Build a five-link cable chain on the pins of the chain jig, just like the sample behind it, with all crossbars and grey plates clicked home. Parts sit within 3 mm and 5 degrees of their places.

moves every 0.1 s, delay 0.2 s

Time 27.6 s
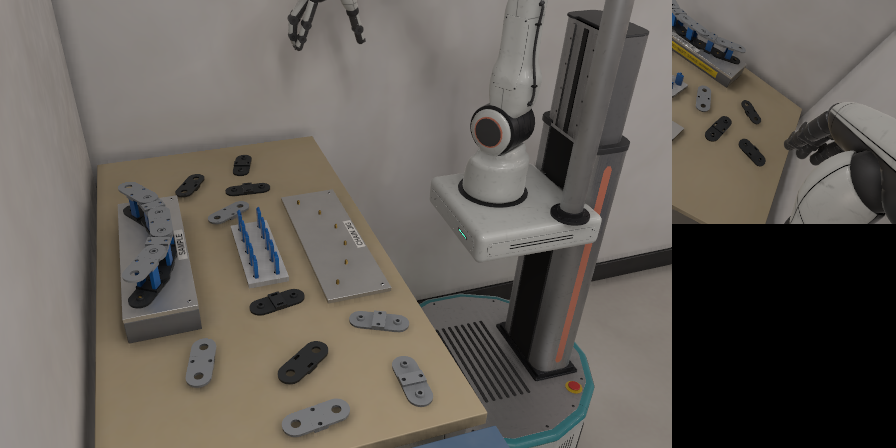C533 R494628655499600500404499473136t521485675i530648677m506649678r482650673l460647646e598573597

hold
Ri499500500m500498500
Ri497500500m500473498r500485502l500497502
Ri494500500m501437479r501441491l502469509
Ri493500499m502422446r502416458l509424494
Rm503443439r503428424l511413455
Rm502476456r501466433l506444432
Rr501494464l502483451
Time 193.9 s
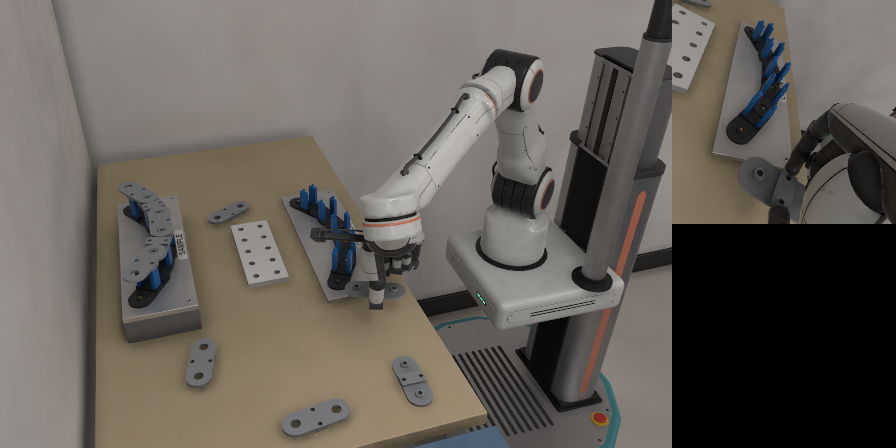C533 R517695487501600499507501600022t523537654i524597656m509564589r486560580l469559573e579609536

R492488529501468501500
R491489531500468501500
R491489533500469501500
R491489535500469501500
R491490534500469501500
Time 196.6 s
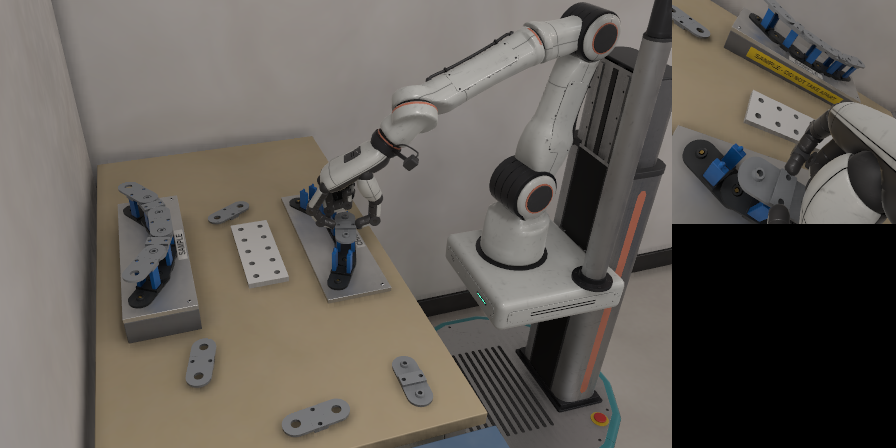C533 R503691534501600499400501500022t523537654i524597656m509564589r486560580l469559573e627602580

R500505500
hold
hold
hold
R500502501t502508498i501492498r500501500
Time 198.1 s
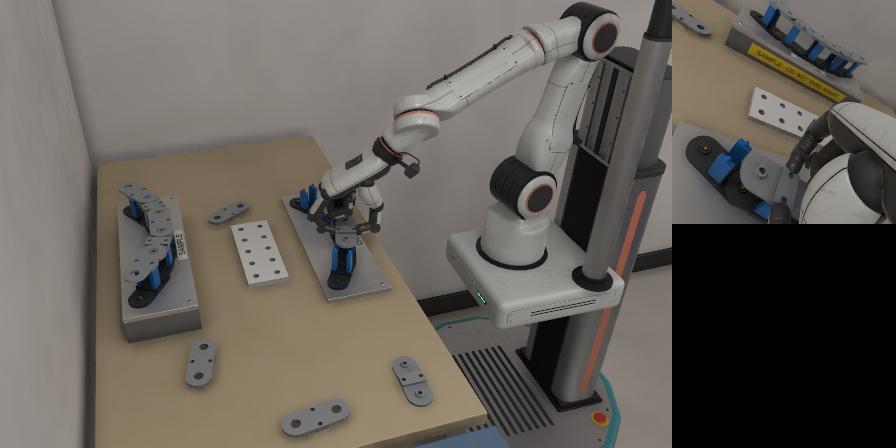C533 R503695533499600498400499501021t524538652i525596654m509564590r486561580l469559572e626601580

R501505501
R500502500
R500500500t501516496i502484495
R500500500t500505498i500494498
Rt500500499i500500499
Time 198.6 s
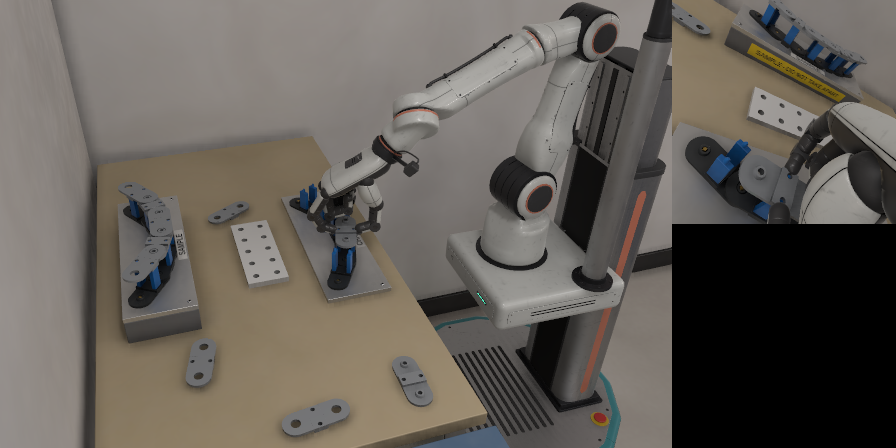C533 R503694533500600498400500501021t524538653i525596655m509564590r486561580l469559572e626601580

Rt500499499i500501499
Rt500499500i500501500
Rt500498500i500501501
Rt500498501i500502503
Rt500498501
hold
Rt500499502m500499506r500499502l501498504
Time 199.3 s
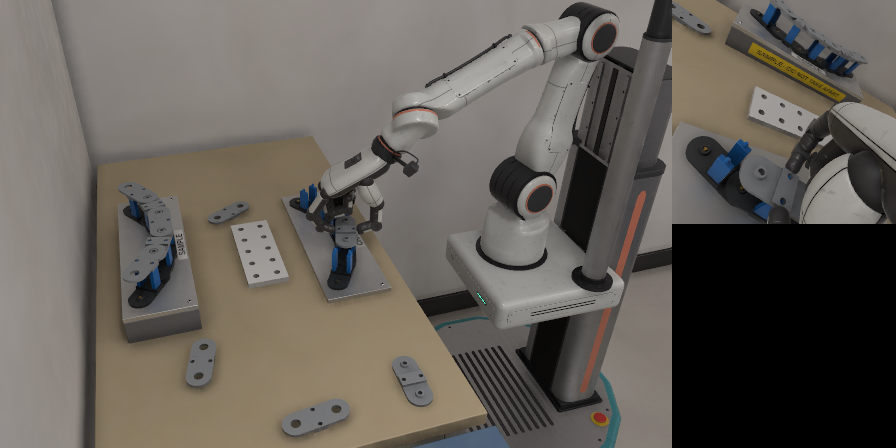C533 R503694533501600499400501501026t524535653i524599656m509564590r486561580l469559572e626601580

Rt499498502i499501500m500498510r500495505
Rm500498511r500497509l501498508
Rm500500508r500499505l501499507
Rm500500506r500500503l500500505
R499499501r500500503l500500502
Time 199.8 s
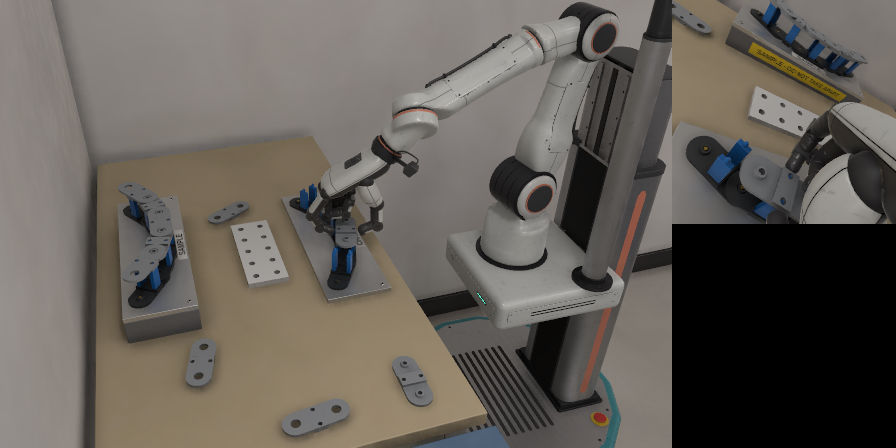C533 R503694533501600499400501501028t523532656i523601657m509561600r486557587l469557579e626601580

R499495501500499500500i500501501l500500502
R499491501501499500500r500500503
R499490500501499500500r500500503l501500502
R499490500r500500503l501499501
Rm499500501l501499501
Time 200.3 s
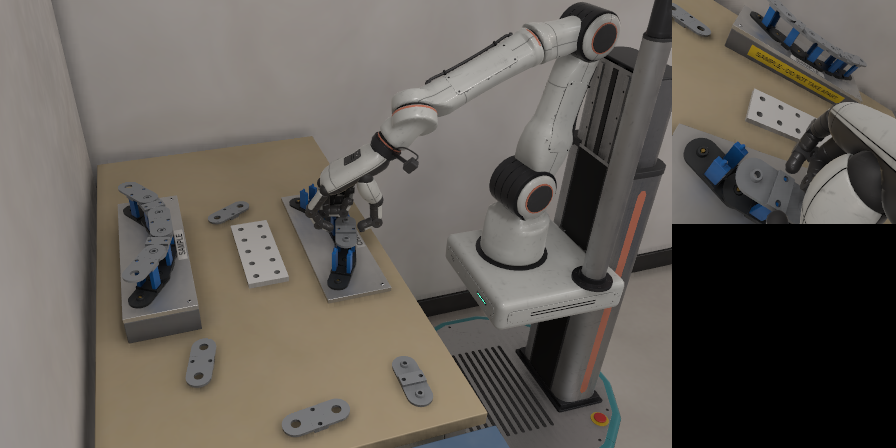C533 R503692533501600500400501500029t523532656i523602658m509562605r486557591l469556583e626601580

R500498501
hold
Rt501505499i500495498
Rt502511499i501489498
Ri502489499
Rt501507499i501490499
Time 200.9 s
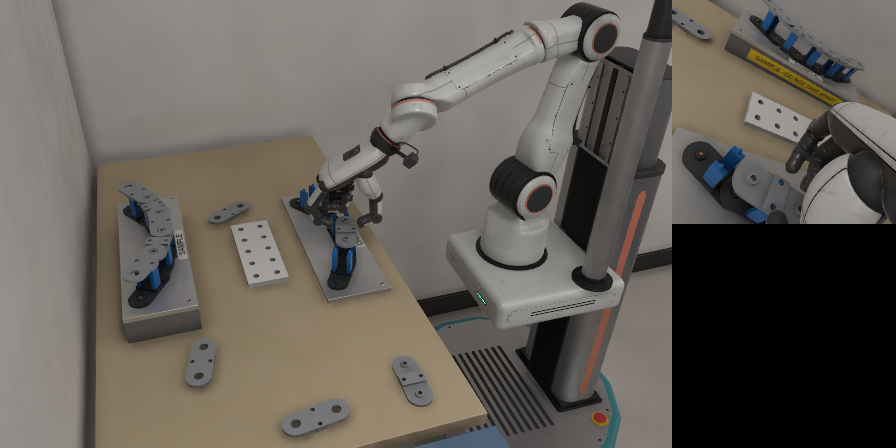C533 R503690533501600500400501499028t523532656i523601658m508562606r486557594l470555585e627602580

Rt500508500
Rt500506500i500494500
Rt500496499i501497499m500501500
Rt501502496i502490496m500501497r500500497l500501497
Rt500500499i500498500m500501500r499500500l500500501
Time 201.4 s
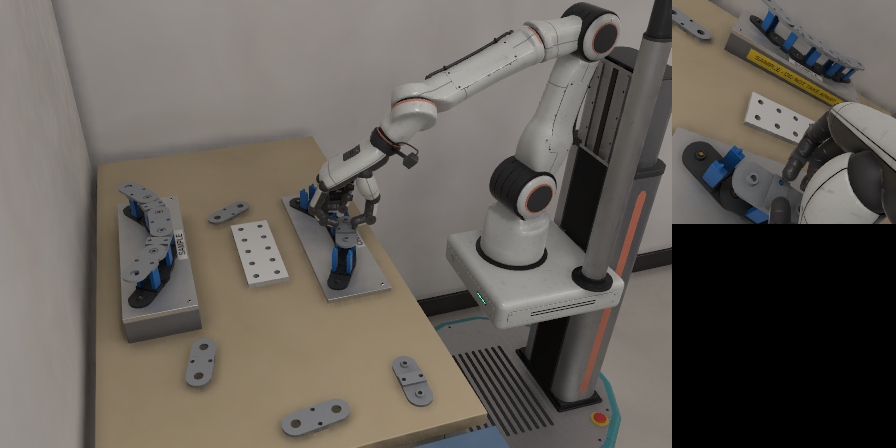C533 R503690533501600500400501499007t524547655i525589657m508561605r486557594l470555585e627601580

Rt500504501r500500501l500500501
Rt500503500i500498500m500500501r500500501l500500501
Rt501511496i502489495m500500496r500501496l501500496
R500501500t500501500i500499499m500500501r499500500l501500500
R501505501i499504502r500500501
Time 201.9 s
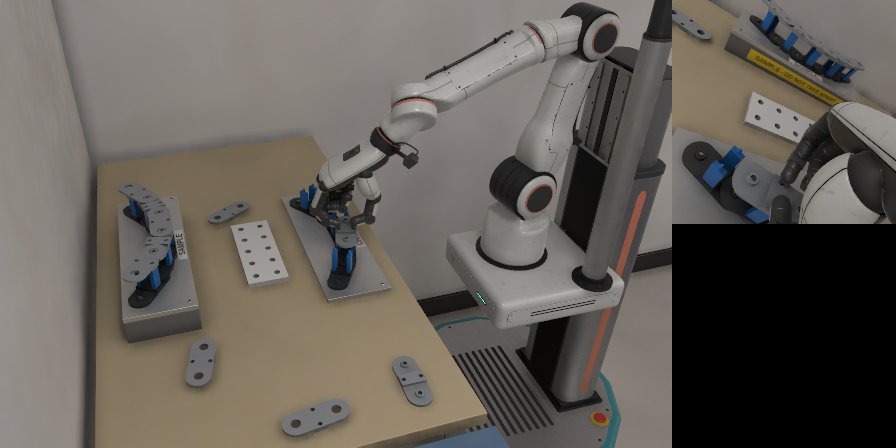C533 R503690533501600500400501499005t525547654i525585656m509562605r486557594l470556585e627601580

R501508501t499495503l500500502
R501508501
R501509501i499503502
R502512501t500499501i499504502
R502513501501500499500t500499502i499504503
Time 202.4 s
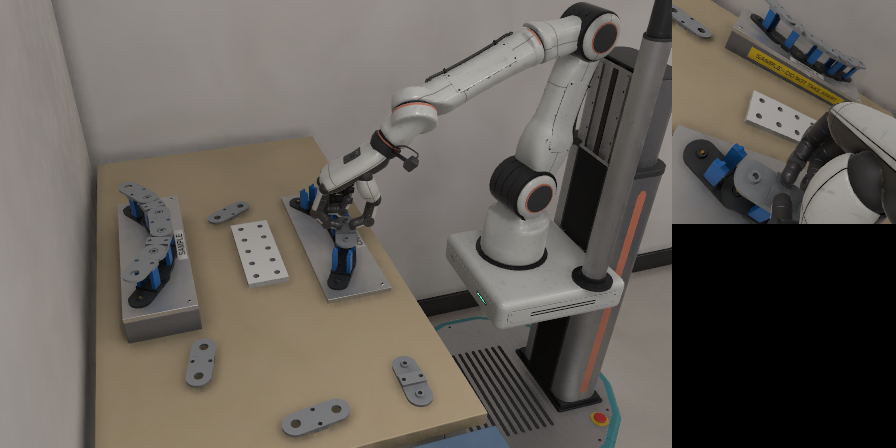C533 R503692533500600499400500499002t524549654i526582655m509562605r486557593l470556584e627601580

R502513501i499505504
R501510501t500496503i499507505
R501504500t500495503i499508505m499500500
R500499500i498509505
R499494500t500494503i498509505
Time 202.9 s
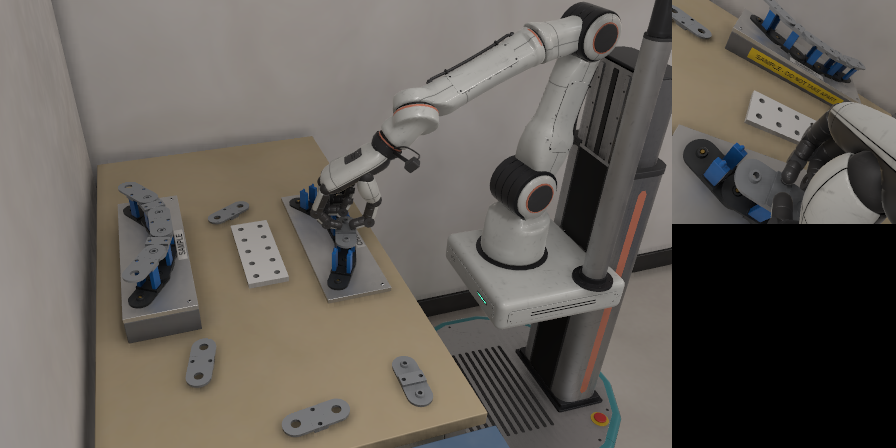C533 R503692533500600499400500499002t525549653i526583654m509562606r486557593l470556584e627601580

R499493500
Rt500499500
Rt500502499i501496498
Ri501495497
Rt500502499i500495497m501500500
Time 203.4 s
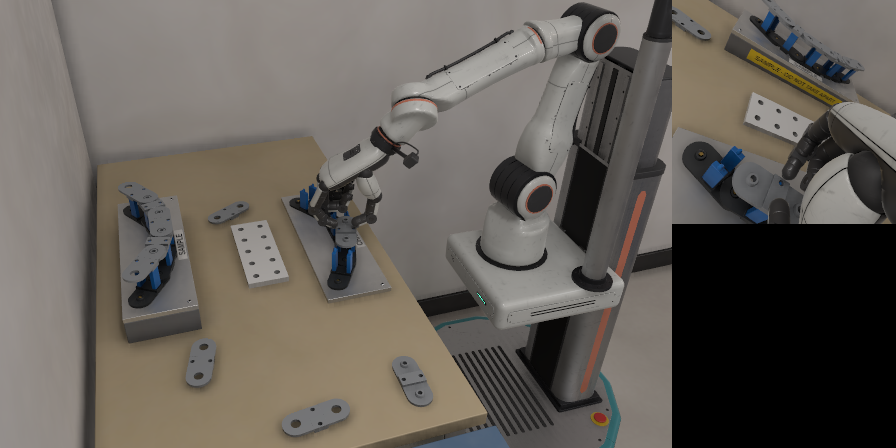C533 R503689533501600500400501499013t525543656i525592660m508562606r486557593l470556584e627602580

R500500501
R500501501499499501500
R500501501t500503500i500497500
Rt500503498i501495498m500500499r500500499l500500499
Rt500499500i500498500m500500501r500500501l501500500
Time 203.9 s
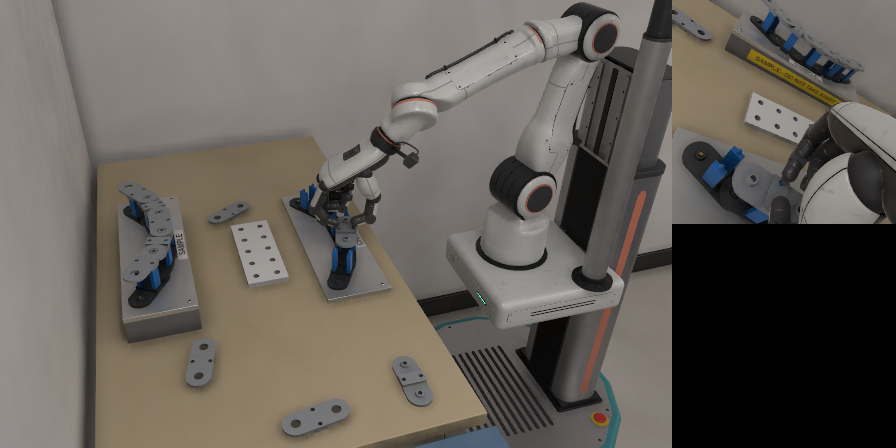C533 R503690533500600500400500498008t525546655i525588657m509562605r486557593l470556584e627602580

R500500501t500502499i500497499m499500500r499500500
R500502501t501508497i502492497m500500497r500501497l501500497
R500504501t500501500i500499500m500501500r500500501l500500501
R501506501i500502501m500500501r500500501l500500501
R501507501
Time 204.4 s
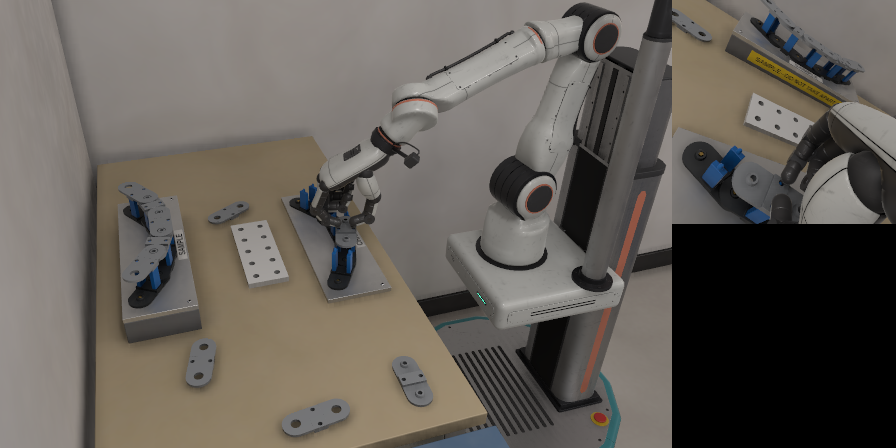C533 R502690534500600499400500498001t525550653i526583655m509562604r486557593l470556584e627602580

R501507501t500498501m500500501
R501509501i499504502
R502512501i498504503
R502514501t499498503
R502515501t500498503i498505504
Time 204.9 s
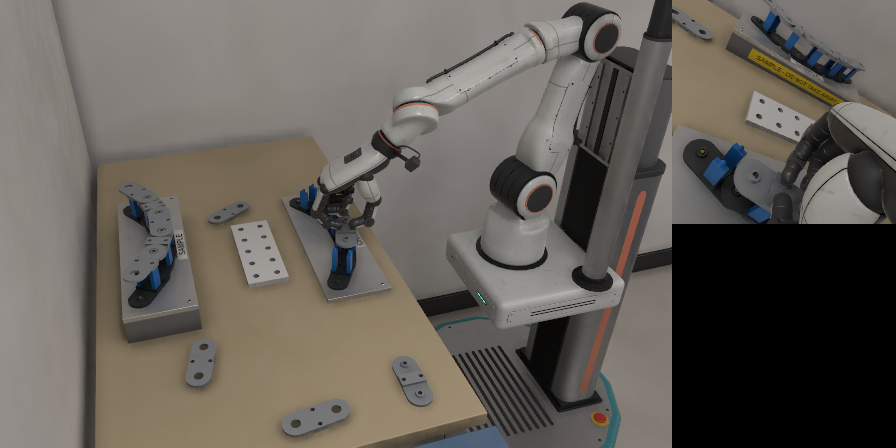C533 R503692534499600499400499498002t525549653i526582654m509562605r486557594l470556585e627602580

Rt500498504i498505505
R501513501t500495504i498508505
R501509501t500494505i498509506
R500505501t500493504i497510506
R500500501t500492504i497510506
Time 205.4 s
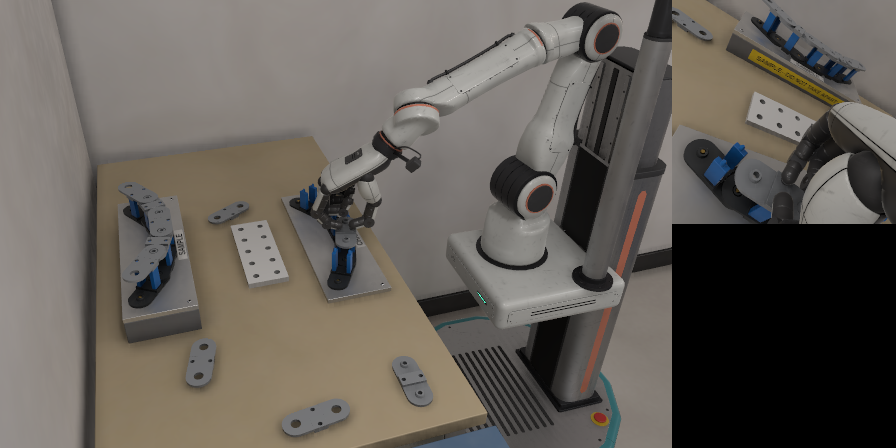C533 R503692534499600499400499498001t524550653i526583654m509562605r486557594l470556585e627602580

R500497501t500492504i497511506
R499495500
R499495500
R499497500t500502498i499500499
Rt500504497i501495496
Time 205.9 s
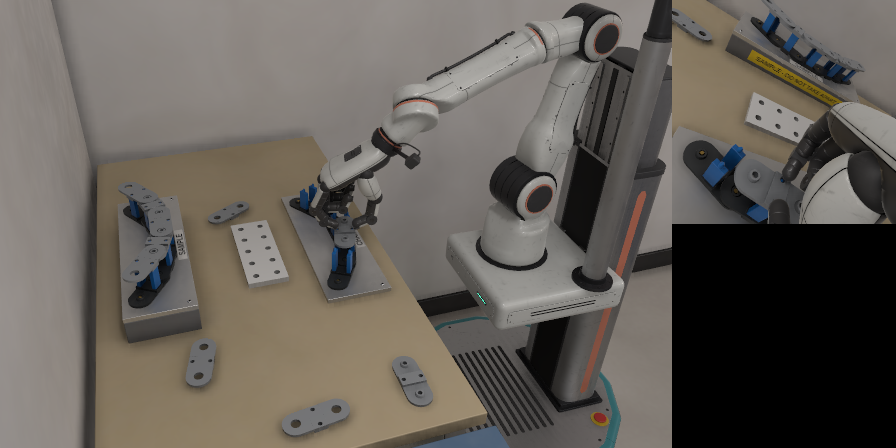C533 R503690534500600499400500498014t524542657i524593660m509562606r486557594l470556585e628602580

Ri501493496
Ri501494497
R501496500t500493500i500504499
R501490498t499487500i499512499
R503490489t499486501i498513501
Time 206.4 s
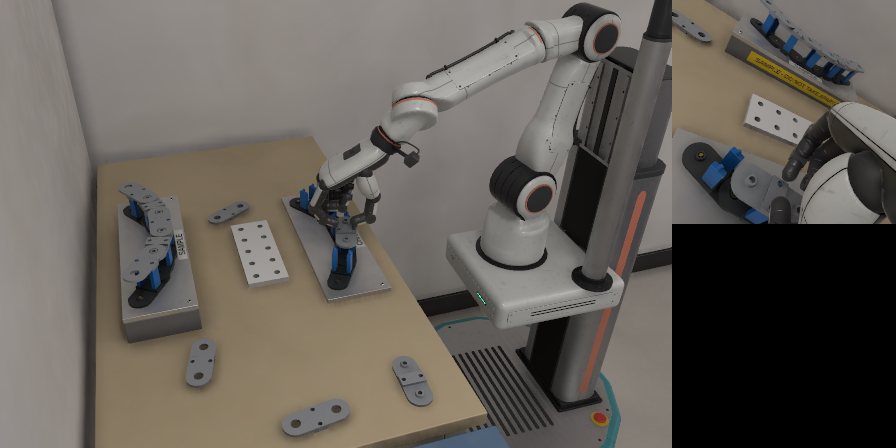C533 R502689533500600499400500498009t524546655i525589657m509562605r486557594l470556585e627602580

R507496475500498500500t499491502
R512503462500497500500
R515506453500496500500
R516507447500495500500
R516507446499495500500
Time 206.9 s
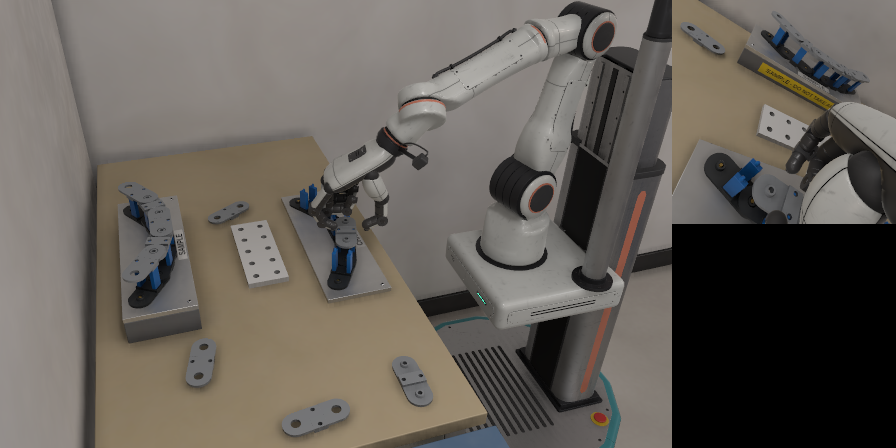C533 R506687523500600500400500496030t523531657i523602658m509562605r486557594l470556585e625601582

R517508445499495500500
R517508445499495499500
R517508445498495499500
R516508445498495499500
R516508447498495499500
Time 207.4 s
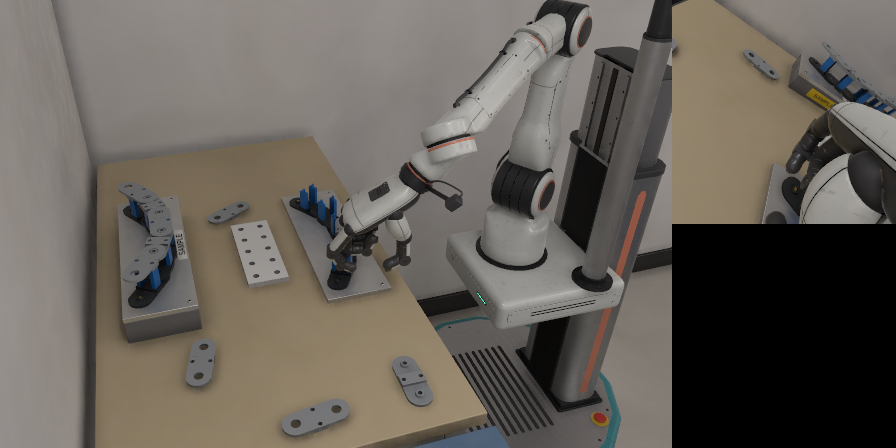C533 R515691493499600501401499488030t523530657i523602658m509562605r486557594l470556585e611599578

R517508446498495499500
R517508446499495500500
R516509447499495500500
R514512452498495499500
R512515461498496499500
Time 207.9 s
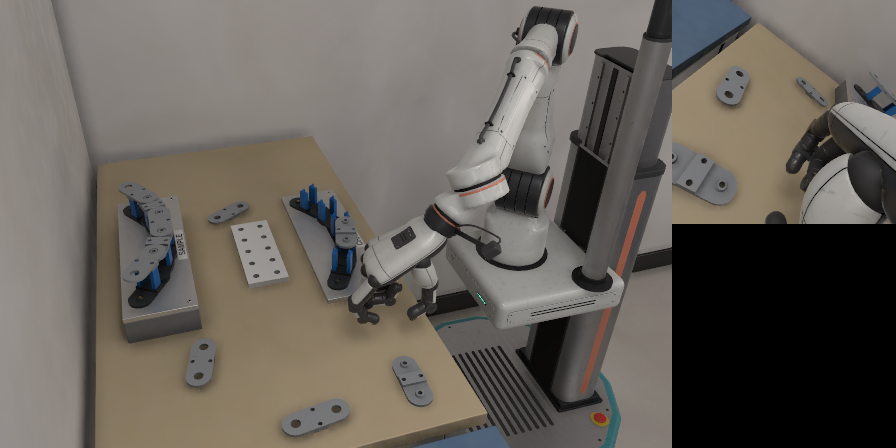C533 R524695463499600501402499479030t523530657i523602658m509562605r486557594l470556585e600599562

R508516475
R504516486498499500500
R501512495
hold
hold
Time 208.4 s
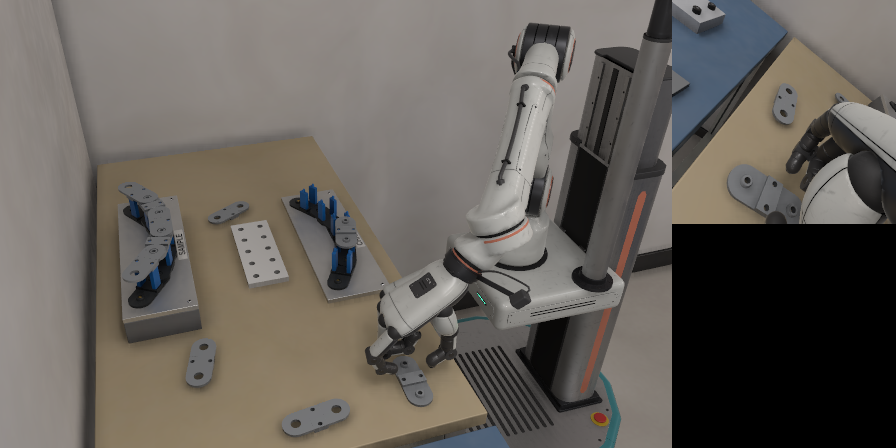C533 R529704444500600501404500474030t523530657i523602658m509562605r486557594l470556585e596602547

hold
hold
hold
R500499502
hold
hold
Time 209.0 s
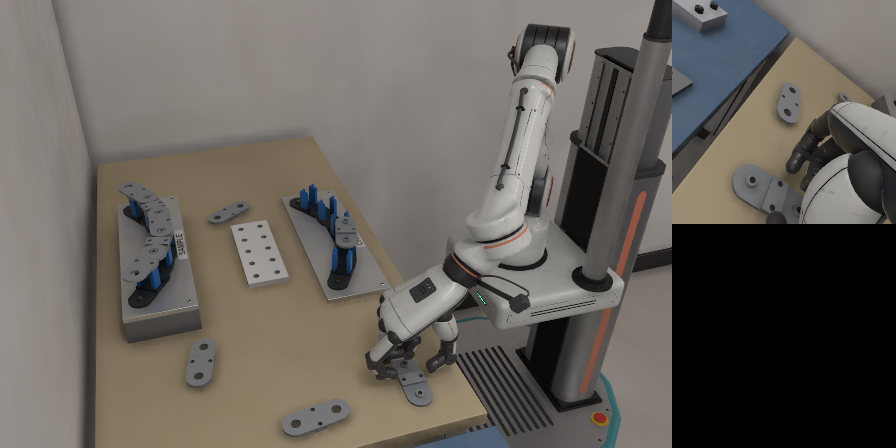C533 R529705444500600500404499473030t523530657i523602658m509562605r486557594l470556585e595602547

hold
R500504501
R500509501
R500512501
R501510500
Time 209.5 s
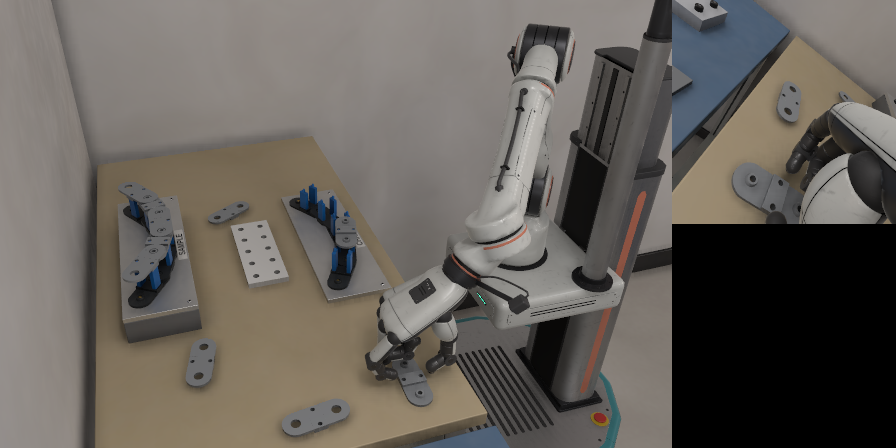C533 R529707444500600500404500473030t523530657i523602658m509562605r486557594l470556585e595602547

R501505501
hold
R500503501500500499500
Rt501503498i500497499
Rt501505498i501495499
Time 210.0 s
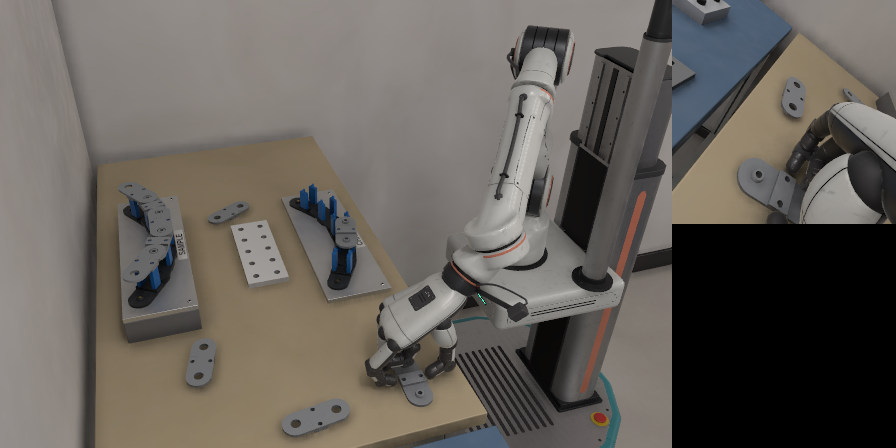C533 R529709444500600499404499473030t523531656i523602657m509562605r486557594l470556585e595602545

hold
Rt500504500i500495501
Rt500501500i500500501
Rt500503499i500499500m500500499r500500499l500500499
Rt501505498i501497498m500500495r500500496l501500496
Rt501507498i501495498
R501500501t501506499m500500495r500500496l501501496
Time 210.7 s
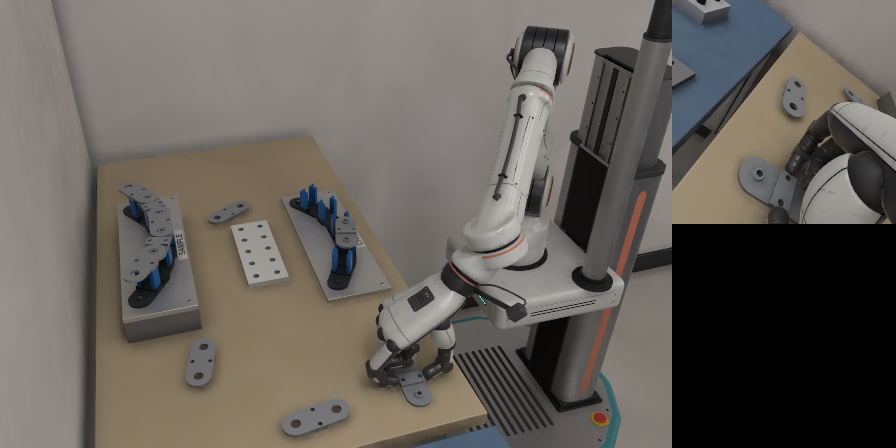C533 R529710444500600499404500473024t523535655i524598656m509562605r486557594l470556585e595602545

R501496501m500500496r500500496l501501496
R501491501m500500496r500500496
R500488501i500494499m500500496r500501496l501501497
R500488501m500500496r500501496l500501497
R500493501m500500496r500501496l500501497
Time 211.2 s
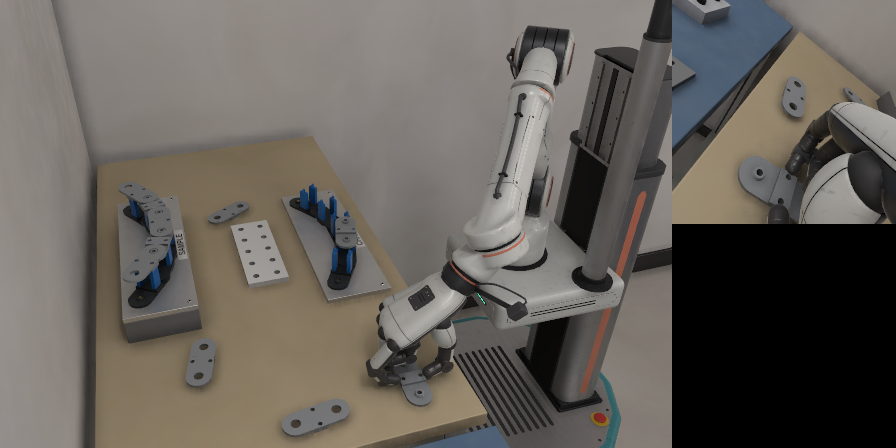C533 R530709444500600500404500473022t524537655i524597655m509562598r486557587l470557578e595602546

Rm500500496r500501496l500501497
Rm500501496l500501497
Rr499502498
R500498501
R499491503i501495498m500501499r499502499l500501499
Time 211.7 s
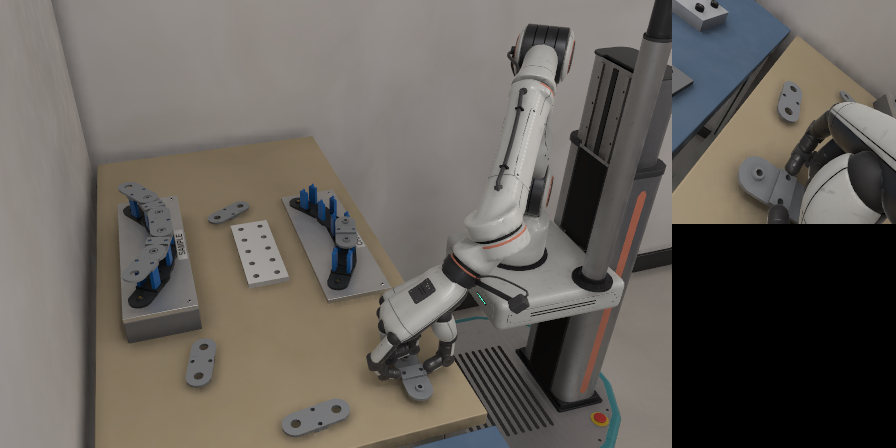C533 R530706444500600500404500473022t524537655i524597656m509562591r486558581l469558574e595602547

R498483506
R495476517500499500500
R492473529500498500500
R487476543500497500500
R483481554500496500500
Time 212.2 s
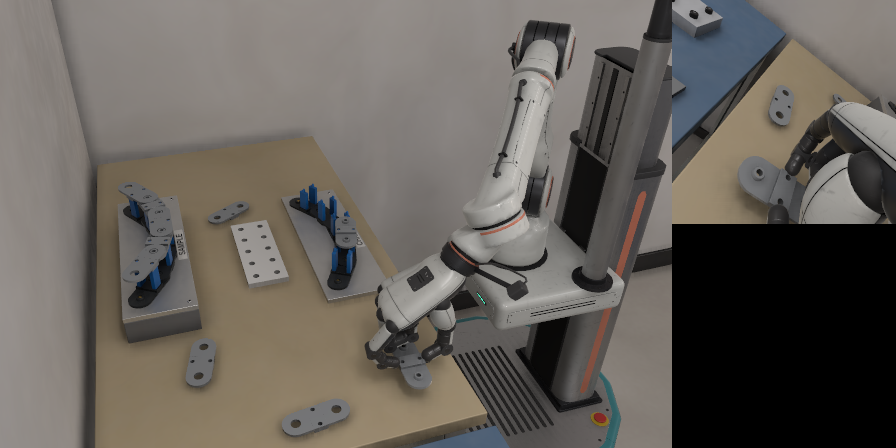C533 R528699447500600500404500473023t524537655i524597656m509564589r485560580l469560572e597600551

R482487560500496500500
R483490560500496500500
R482492561501496500500
R481492561501496500500
R481492561501496500500
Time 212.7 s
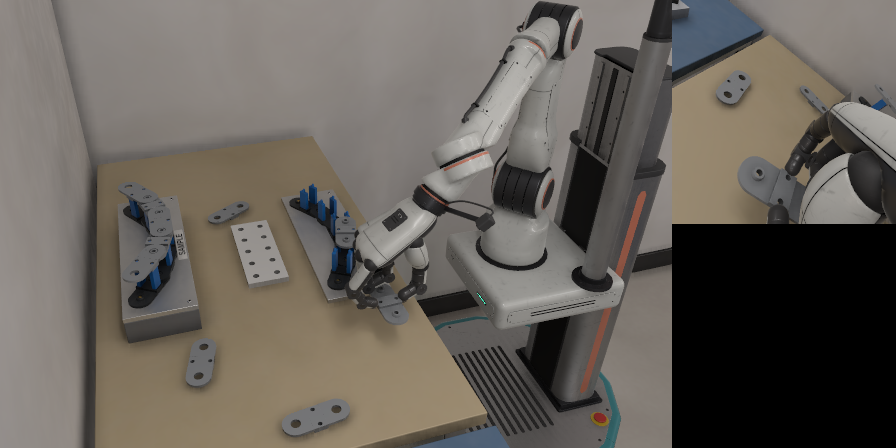C533 R520690476500600498406500465023t524537655i524597656m509564589r485560580l469560572e607598574

R482491560501496500500
R482491561501496500500
R481492561501496500500
R481493561502496500500
R482493560502497500500
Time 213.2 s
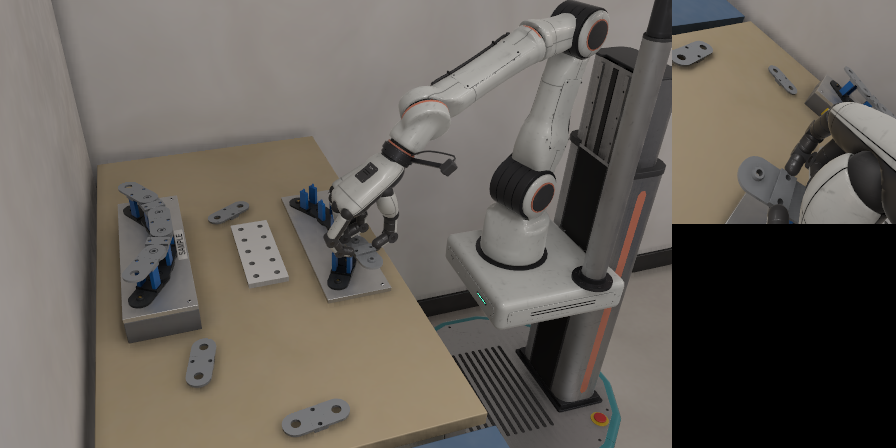C533 R510686509500600498409499458023t524537655i524597656m509564589r485560580l469560572e623601581

R481492561502497500500
R481493560502496500500
R482496559501495500500
R482500558501495500500
R485509550502496499500
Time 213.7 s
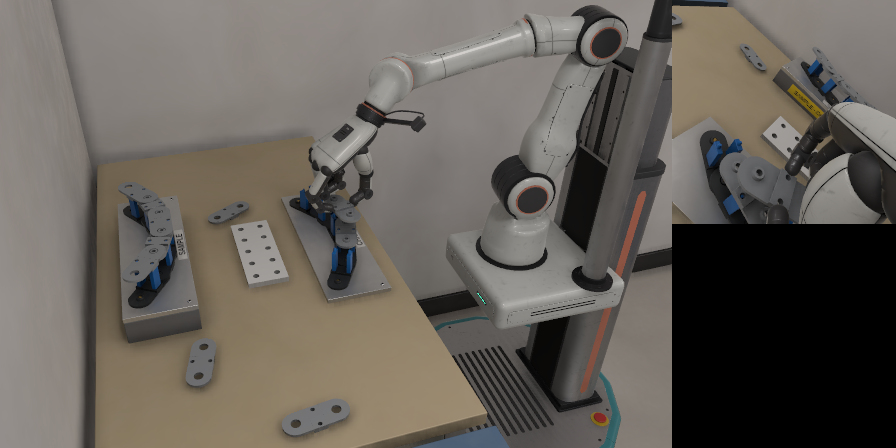C533 R499682542500600498413499451023t524537655i524597656m509564589r485560580l469560572e627601572

R488517539502498499500
R493520522
R497519510
R500512502
hold
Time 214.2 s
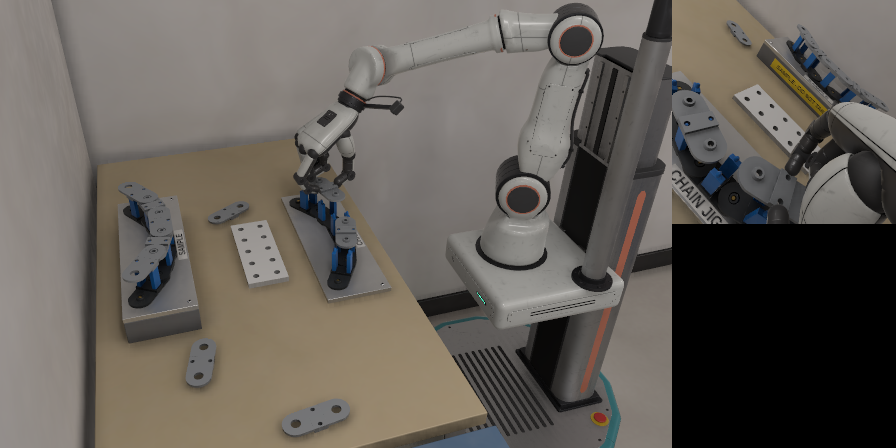C533 R492687566499600498416498446023t524537655i524597656m509564589r485560580l469560572e615599568

hold
hold
hold
hold
hold
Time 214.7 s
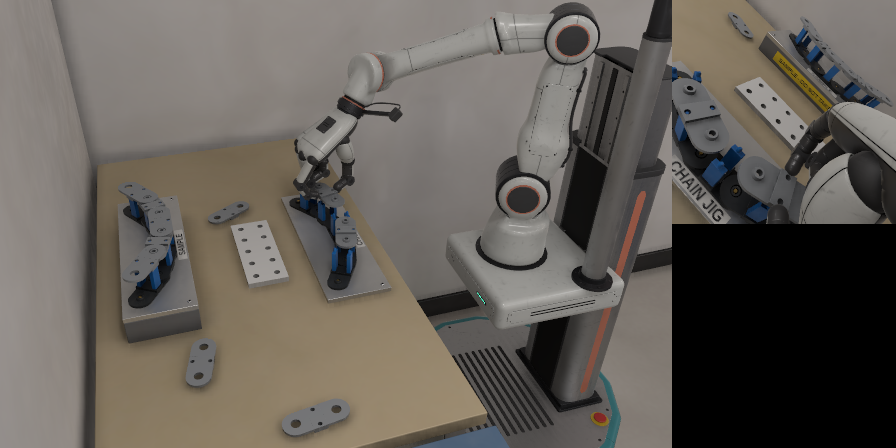C533 R492690566500600499416499446023t524537655i524597656m509564589r485560580l469560572e614599568

R501499499
hold
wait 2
R500502501
R500505501500499499500
R501505500
